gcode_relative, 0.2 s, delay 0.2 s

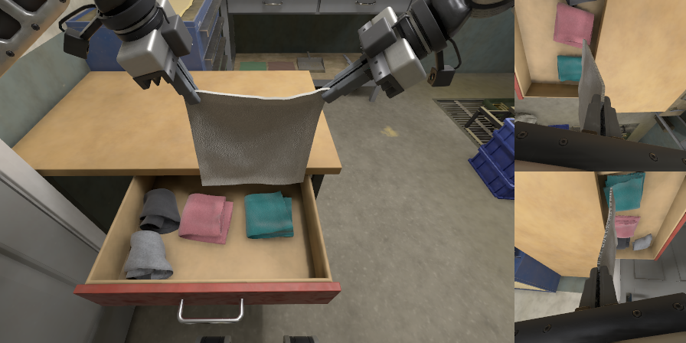R 474 -124 1025, 18 65 -74, -97 -1 -25, 3. L 470 109 1024, 25 -27 -93, 97 1 26, 3. Base. Head 0 49. Camera 118 0 1229, 66 0 -75, 0 -100 0

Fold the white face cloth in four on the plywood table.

T1 G91 G1 X19.9 Y0.5 Z-9.1 A0.3 B0.7 C0.0 S0.0
T2 G91 G1 X19.6 Y0.9 Z-8.9 A-0.2 B0.7 C0.0 S0.0
